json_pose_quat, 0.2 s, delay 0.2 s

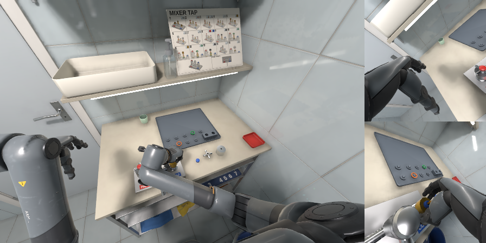R 484 -68 81, 1 1 -100, 59 -81 0, 53, tips 17 12 123, 27 81 125, 6 81 125, -13 40 67. L 468 267 272, 0 0 -100, -100 0 0, 96, tips 17 13 122, 29 -106 123, 6 -107 125, -18 -107 121. Base. Camera 130 -22 681, 71 -19 -68, -26 -96 0
{"right": {"position": [0.484, -0.068, 0.081], "rotation": [0.002, -0.950, -0.312, -0.004], "gripper": 0.053, "thumb": [0.017, 0.012, 0.123], "index": [0.027, 0.081, 0.125], "middle": [0.006, 0.081, 0.125], "ring": [-0.013, 0.040, 0.067]}, "left": {"position": [0.468, 0.267, 0.272], "rotation": [0.002, 0.707, -0.707, 0.000], "gripper": 0.096, "thumb": [0.017, 0.013, 0.122], "index": [0.029, -0.106, 0.123], "middle": [0.006, -0.107, 0.125], "ring": [-0.018, -0.107, 0.121]}, "base": [0.000, 0.000, 0.000]}

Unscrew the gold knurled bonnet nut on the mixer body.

{"right": {"position": [0.484, -0.069, 0.081], "gripper": 0.037, "thumb": [0.017, 0.019, 0.123], "index": [0.026, 0.073, 0.125], "middle": [0.006, 0.072, 0.125]}}
